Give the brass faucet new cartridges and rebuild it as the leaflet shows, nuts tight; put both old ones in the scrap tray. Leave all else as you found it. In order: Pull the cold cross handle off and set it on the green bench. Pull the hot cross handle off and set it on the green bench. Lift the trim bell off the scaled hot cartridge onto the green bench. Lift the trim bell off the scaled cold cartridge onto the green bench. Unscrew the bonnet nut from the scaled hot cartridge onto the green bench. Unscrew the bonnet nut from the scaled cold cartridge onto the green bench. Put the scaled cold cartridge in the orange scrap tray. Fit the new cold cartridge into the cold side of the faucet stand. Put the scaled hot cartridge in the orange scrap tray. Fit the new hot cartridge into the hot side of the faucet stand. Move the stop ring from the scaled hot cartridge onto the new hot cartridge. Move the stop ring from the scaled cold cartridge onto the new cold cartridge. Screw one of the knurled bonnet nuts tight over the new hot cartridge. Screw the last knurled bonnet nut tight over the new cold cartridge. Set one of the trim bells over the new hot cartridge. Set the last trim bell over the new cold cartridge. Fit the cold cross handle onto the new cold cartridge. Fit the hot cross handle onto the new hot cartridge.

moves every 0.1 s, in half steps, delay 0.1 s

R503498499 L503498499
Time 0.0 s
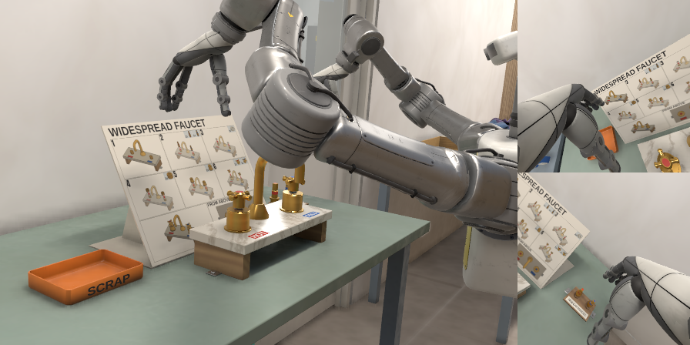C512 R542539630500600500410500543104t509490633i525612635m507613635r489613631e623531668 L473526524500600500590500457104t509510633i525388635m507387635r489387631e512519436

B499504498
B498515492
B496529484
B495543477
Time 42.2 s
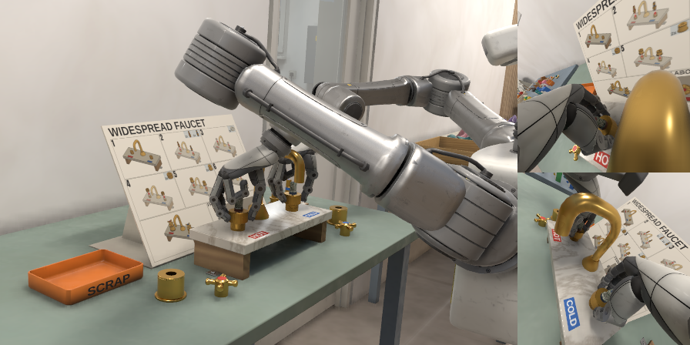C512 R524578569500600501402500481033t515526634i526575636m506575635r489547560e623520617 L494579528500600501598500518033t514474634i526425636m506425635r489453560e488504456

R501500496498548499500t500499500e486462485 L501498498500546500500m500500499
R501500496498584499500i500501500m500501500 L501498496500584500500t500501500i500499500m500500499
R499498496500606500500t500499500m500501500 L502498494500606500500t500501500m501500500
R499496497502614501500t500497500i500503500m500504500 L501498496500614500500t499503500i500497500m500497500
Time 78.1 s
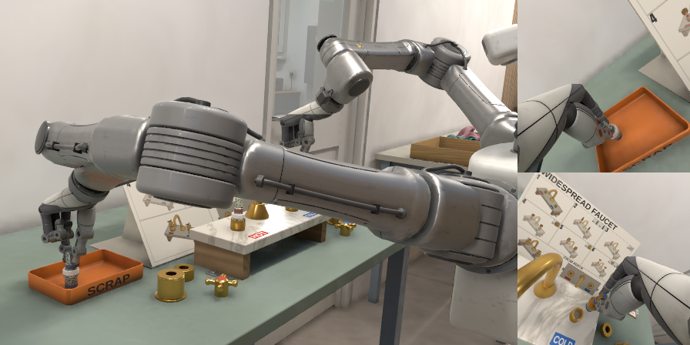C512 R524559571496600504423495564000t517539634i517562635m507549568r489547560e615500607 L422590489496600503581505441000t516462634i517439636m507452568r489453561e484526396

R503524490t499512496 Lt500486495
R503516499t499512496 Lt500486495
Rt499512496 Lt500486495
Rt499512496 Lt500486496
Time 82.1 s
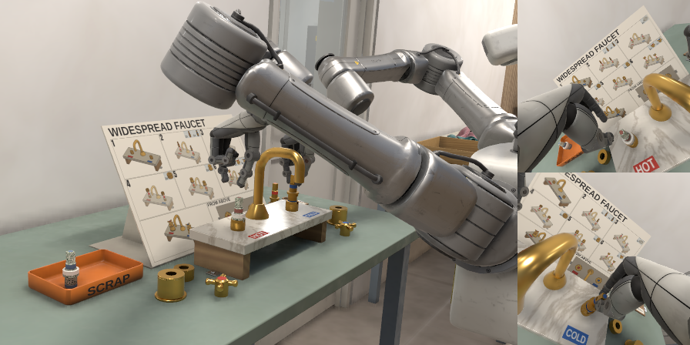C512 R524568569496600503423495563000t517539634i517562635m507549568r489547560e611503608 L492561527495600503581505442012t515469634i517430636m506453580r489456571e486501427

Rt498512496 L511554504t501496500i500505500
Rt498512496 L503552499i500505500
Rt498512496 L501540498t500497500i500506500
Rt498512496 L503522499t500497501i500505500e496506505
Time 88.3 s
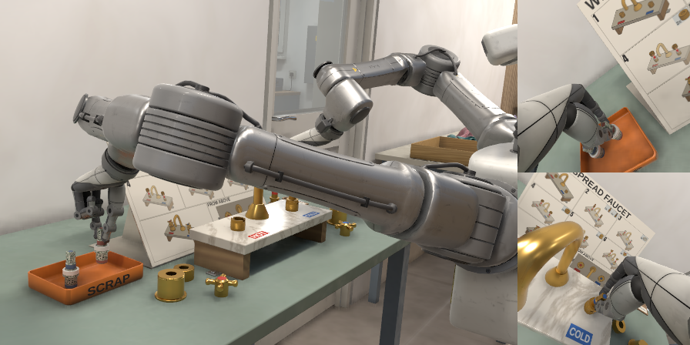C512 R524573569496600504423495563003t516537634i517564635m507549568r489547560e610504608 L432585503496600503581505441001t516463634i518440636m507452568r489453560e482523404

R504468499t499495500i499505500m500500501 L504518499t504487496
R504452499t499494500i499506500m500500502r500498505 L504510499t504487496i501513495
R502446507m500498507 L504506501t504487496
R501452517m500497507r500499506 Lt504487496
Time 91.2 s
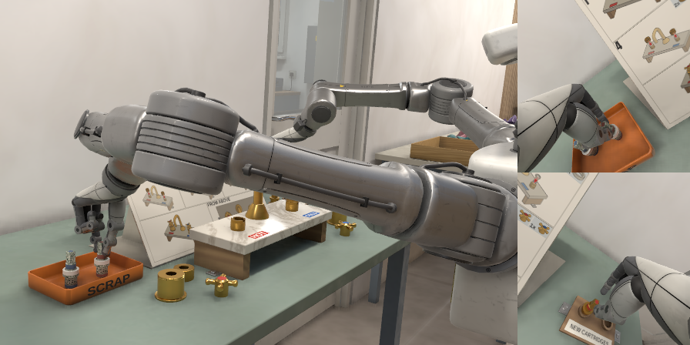C512 R517582637496600504423495563012t515531634i516571636m507547580r489544571e626524619 L432590503496600503581505441003t516464634i517439636m507452568r489453560e481524405

R501536498t501505500i501494500 L502490501t500501500i500499500
R501526498t501505500i501494500 L503482499t500501500i500499500
R503516499t500504500i500494500 L503472499t500502500i500498500
Rt501504500i501494500 L503460499t499505499i499493499m500500502r500501503
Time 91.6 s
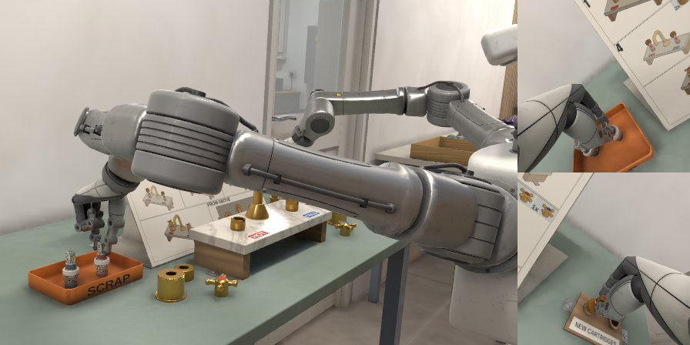C512 R517589637496600504423495563002t516537635i517563636m507547580r489544571e626525620 L432588503496600503581505441005t516465634i517438636m507452568r489453560e482523404

Rt500503499i500496499 L501458498t499508500i499490500m500503505r500501505
R502498501t500508497i501491496m500500498r500500498 L501466498t498510500i499488500m500500506r500501506
Rt501513495i502487494m500500496r500500497 L502480501t499506500m500500504r500501506
R503496499t501513496r500500497 Lt500502500m500500502r500501505
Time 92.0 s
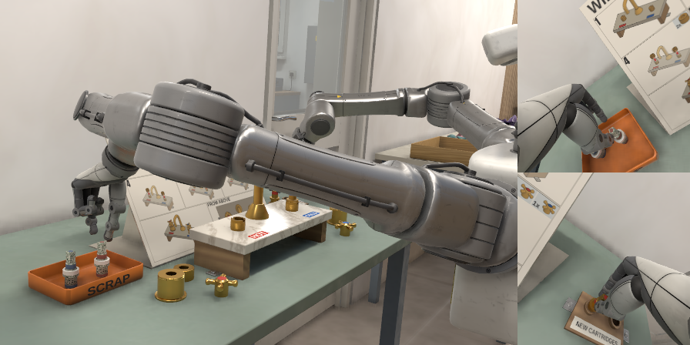C512 R517589637496600504423495563001t516537634i517562636m507547580r489544571e626526620 L432582503496600503581505441017t515473634i516428636m507453572r489454565e482522404

Rt501513496i502487496m500500497r500500497 L503496499m500500502r500502504
Rt501513496m500500497r500500497 Lm500500502
Rt501513496m500500497r500500497 Lm500500502
Rt501513496m500500497r500500497 Lm500500502r500500501
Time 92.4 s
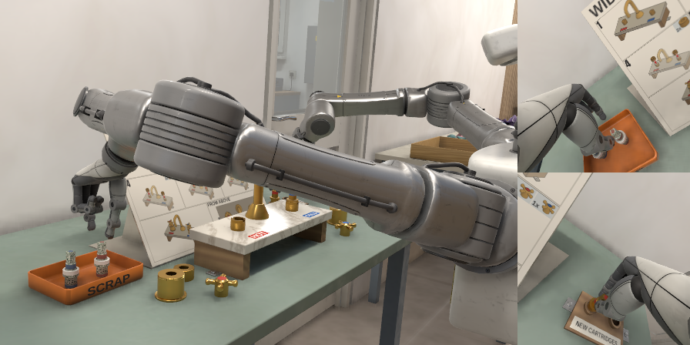C512 R517589637496600504423495563000t516538634i517561636m507547575r489544566e626525620 L432581503496600503581505441021t514475634i516423636m507453576r489456571e482521404

Rt501513496m500500497r500501497 Lm500500502
Rt501513496m500500497r500501497 Lm500500502
Rt501513496m500500497r500501497 Lm500500502
Rt501513496m500500497r500501498 L501498498m500500502
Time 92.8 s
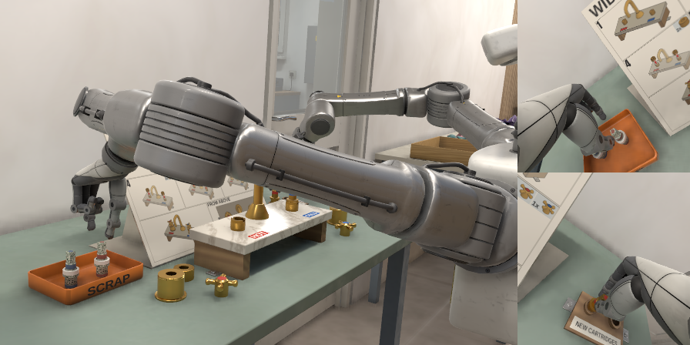C512 R517589637496600504423495563000t516538634i517561636m507547571r489545562e626525620 L432581503496600503581505441021t514475634i516423636m507453578r489456571e482521404

Rt501513496m500501497 Lm500500502
Rt501513496r500501499
Rt501513496
Rt501513496
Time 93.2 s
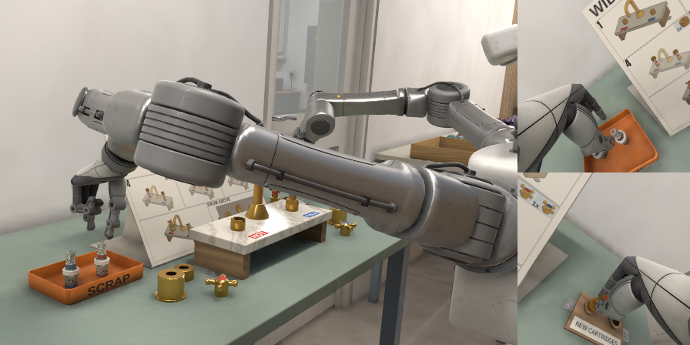C512 R517589637496600504423495563001t516538634i517561636m507549568r489546560e626525620 L432581503496600503581505441021t514475634i516423636m507453580r489456571e482521404

Rt501513496
Rt500513496 Lt499503501i500495501m499500505
Rt500513496 Lt498514502i502485502m499494524
Rt500513496 Lt496526501i505475501m498470547
Rt500513496 L503498499t496528498i505472498m498443546
Rt500513496 Lt497520497i507480497m499445527
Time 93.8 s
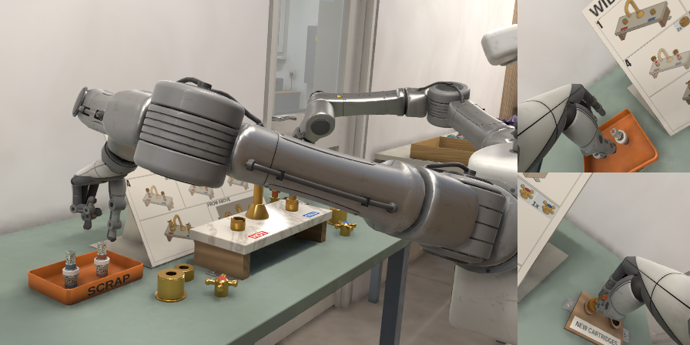C512 R517589637496600504423495563001t516538634i517561636m507549568r489546560e626525620 L432581503496600503581505441060t511496636i520402638m504437620r489456571e482521404

Rt500513496 Li505491498m503465507
Rt500513496 Lm503485500
Rt500513496
R502496501t500513496 Lt500497500i500501500m501501499
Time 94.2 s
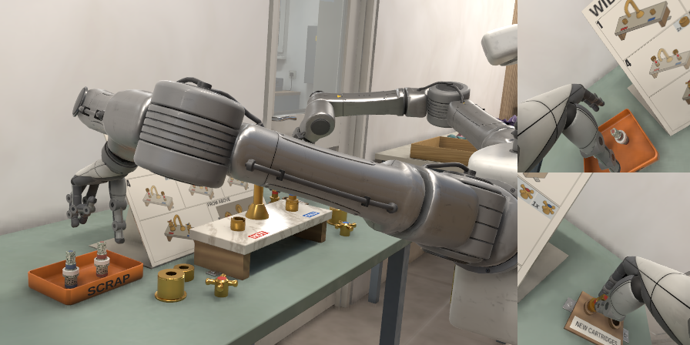C512 R517589637496600504423495563001t516538634i517561636m507549568r489546560e626525620 L432581503496600503581505441104t509509633i525388635m507388636r489456571e482521404

R502488501t500513496 Lt501494501i500505501m500507500
R503476499t500513496 L503498499499502497500t501491500i500508500m500510500
R501464496t500513496 Lt502490500i500509500m500510500
R501454496t500513496 L503498499499500497500t502490500i500509500m500510500
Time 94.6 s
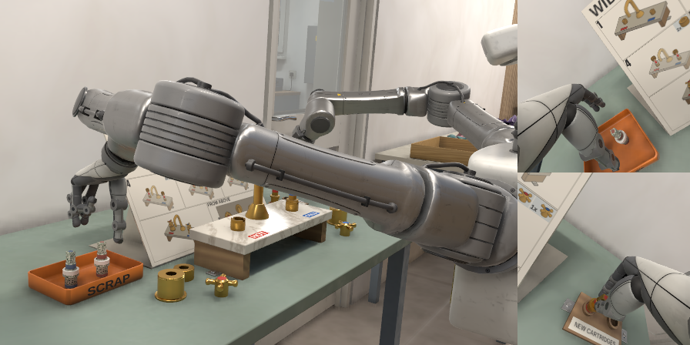C512 R517586637496600504423495563001t516538634i517561636m507549568r489546560e626524619 L432581503497600502580504441089t510501634i525396636m507396635r489456571e482522404

R501442496t500513496 L503496499499500497500t502490500i500510500m500510500
R500428494t500513496 L502496501497500497500t502490500i500510500m500511500
R495412484t500513496 L502498501497500497500t502489500i500510500m500511500
R490404472t500513496i502487495 Lt502489500i500510500m500511500
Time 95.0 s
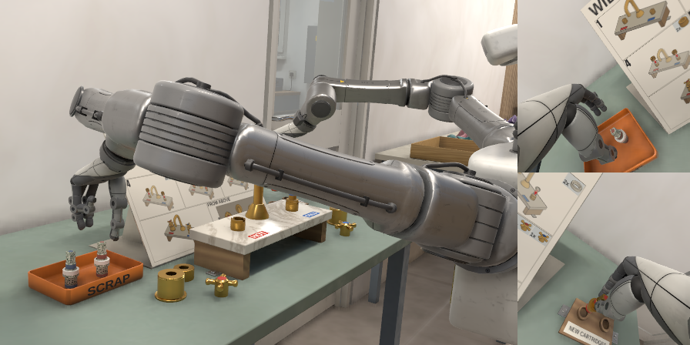C512 R517574636496600504423494563001t516538634i517561636m507549568r489546560e626519618 L432581503499600501581501441063t512488634i525408636m507410635r489456571e482522405

R483408455t500513496 L503500499t502490500i500511500m500511500
R478420438t500513496e467460479 L503500497t501492500i500510500m500505500
R472434424t500513496e459460476 L503502499t500498500i500505500m500505500
R468448412t500513496e452464474 Lt500498500i500503500
